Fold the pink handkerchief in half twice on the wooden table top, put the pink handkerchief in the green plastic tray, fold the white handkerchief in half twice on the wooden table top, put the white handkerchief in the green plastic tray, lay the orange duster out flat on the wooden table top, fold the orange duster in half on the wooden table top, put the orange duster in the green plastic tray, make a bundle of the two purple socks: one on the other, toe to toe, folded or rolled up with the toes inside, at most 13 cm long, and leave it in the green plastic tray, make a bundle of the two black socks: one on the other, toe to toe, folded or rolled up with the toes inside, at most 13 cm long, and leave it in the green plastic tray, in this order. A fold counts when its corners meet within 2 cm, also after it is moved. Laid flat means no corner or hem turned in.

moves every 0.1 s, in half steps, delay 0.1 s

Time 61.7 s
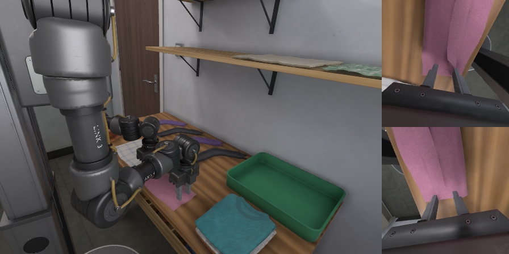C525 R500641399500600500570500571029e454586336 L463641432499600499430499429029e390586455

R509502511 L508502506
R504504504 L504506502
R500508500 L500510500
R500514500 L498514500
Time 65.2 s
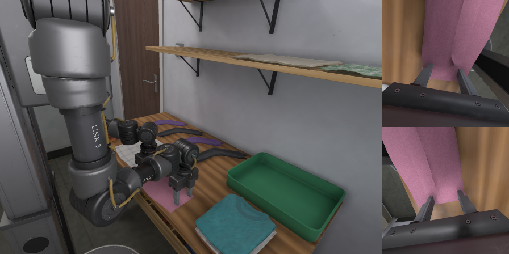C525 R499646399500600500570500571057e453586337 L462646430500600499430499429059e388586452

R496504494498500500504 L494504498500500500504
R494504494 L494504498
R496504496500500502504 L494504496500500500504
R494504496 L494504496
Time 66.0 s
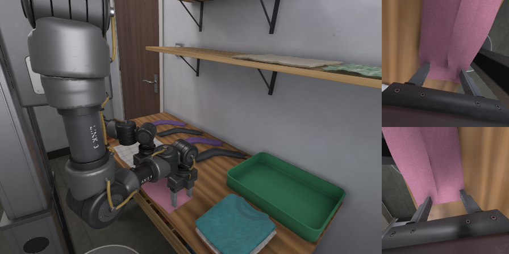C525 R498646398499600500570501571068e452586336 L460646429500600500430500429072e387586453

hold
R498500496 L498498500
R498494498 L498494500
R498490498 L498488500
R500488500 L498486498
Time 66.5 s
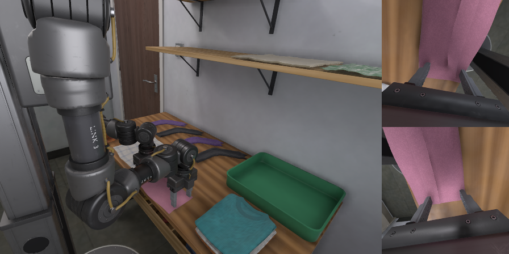C525 R498645397499600500570501571068e452586336 L460645429500600500430500429072e387586454

R500488500 L500486500
R500488502500500500494 L500486500500500500493
R500488502 L502488500
R502490502500502500480 L504490502500500500484
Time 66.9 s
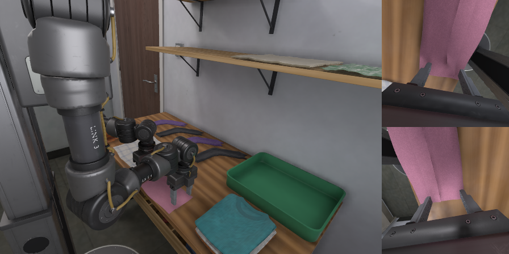C525 R498643397499600500570501571068e452586335 L460642429499600500430499429065e388586454

R502492506 L508492506500502500500
R503494510500504498485 L513494513500504500483
R505494514 L517494517
R509496517500504500486 L521496519500504500483
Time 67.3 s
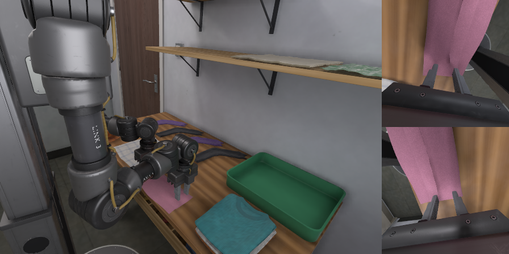C525 R499641399500600500571500570033e454586336 L462641431499600500429499430034e389586454

R509498519 L521498519
R509500521500502500488 L521502519500502500488
R507504518 L519504517
R507506514 L517506515
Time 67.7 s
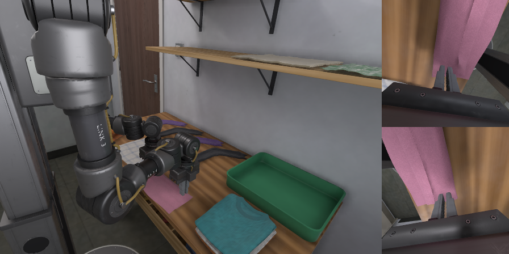C525 R500641403500600500573501569006e456586340 L466641435499600499427499431006e392586453

R503510508 L511508509
R502512504 L504512504
R500514502 L500514500
R498516500502500500504 L498516500502500498504
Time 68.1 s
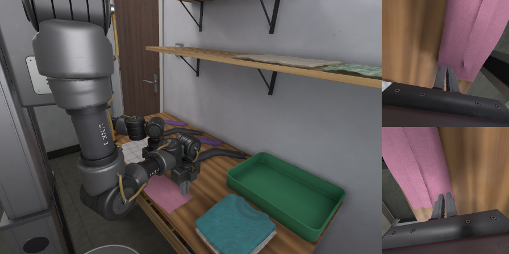C525 R501643404500600500573501569006e457586341 L468643436499600499427499431006e393586452

R498514498500500500504 L500516500502500498504
R500510500500500500504 L500514502500500500504
R502508500500500500497 L500510500498500500503
R500508500 L500508500500500500497
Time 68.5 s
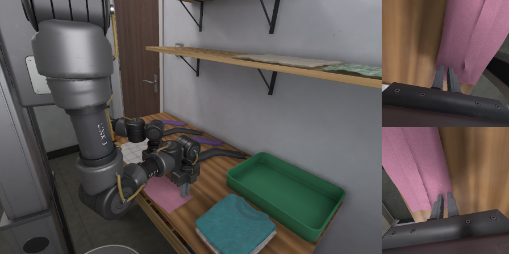C525 R501645404500600500573500569005e456586341 L468646436500600500427500431010e393586452

R498506500 L500506498
R498504500500500500497 L500504500500500500497
hold
R500504498500500500507 L500504500500500500507
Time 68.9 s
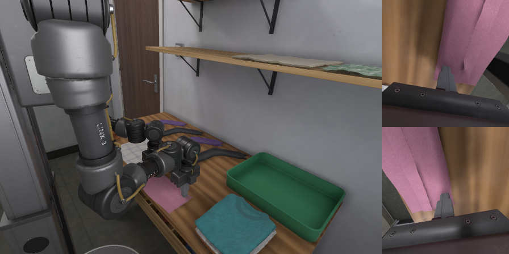C525 R501646404500600500573500569000e456586342 L468646436500600500427500431000e393586452

hold
hold
R500504500
hold
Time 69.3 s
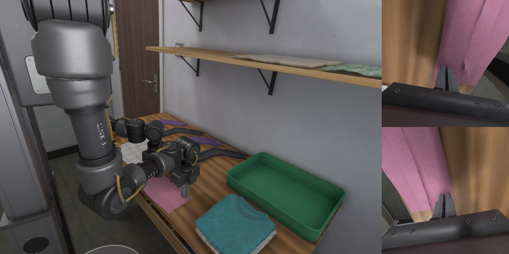C525 R501646404500600500573500569003e455586341 L468646436500600500427500431004e393586452

hold
R496504498 L496504498
R494504494 L494504496
R491504491 L492504494
R489504489 L490504493
R489504489 L489504491
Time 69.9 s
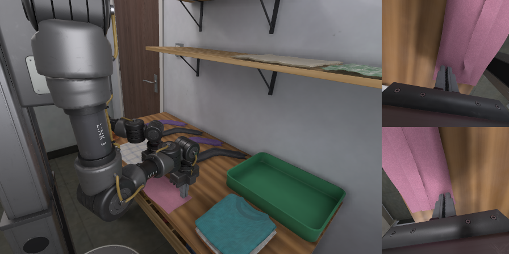C525 R500646404500600500573500569004e455586340 L467646436500600500427500431004e392586452

R489504487 L487504489
R485504487 L485504489
R483504485 L485504489
R483502483 L485504487
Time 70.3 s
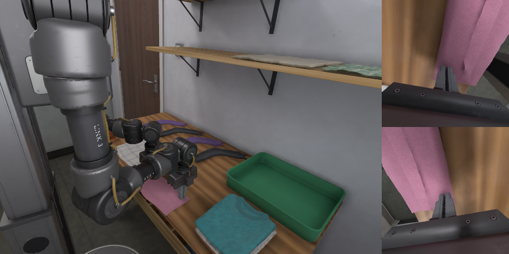C525 R498646402500600500573500569004e453586338 L465646434500600500427500431004e390586452

R481502483 L483504485
R479504483 L481504485
R479502483 L481504485
R479502481 L481504485
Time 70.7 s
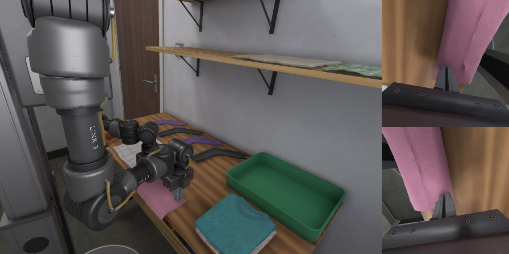C525 R494646399500600500573500569004e451586334 L462646431500600500427500431004e388586453

R479504481 L481504485
R481502481 L481504485
R481502483 L481504485
R483502483 L483504487
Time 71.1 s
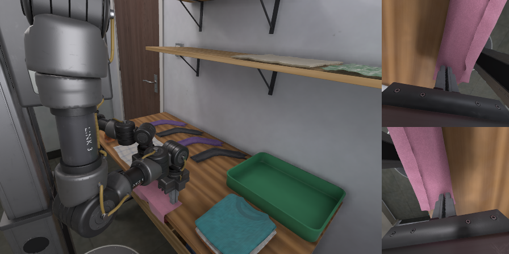C525 R490646395500600500572500569004e449586330 L459646428500600500427500431004e387586454

R483502485 L485504487
R485502487 L485504489
R487502487 L487504489
R489502489 L489504491
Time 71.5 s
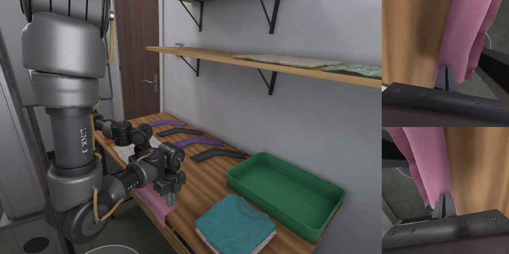C525 R487646392500600500573500569004e446585325 L456646426500600500427500431004e385586455

R489502489 L489504491
R491502491 L489504491
R493502492 L490504493
R494502494
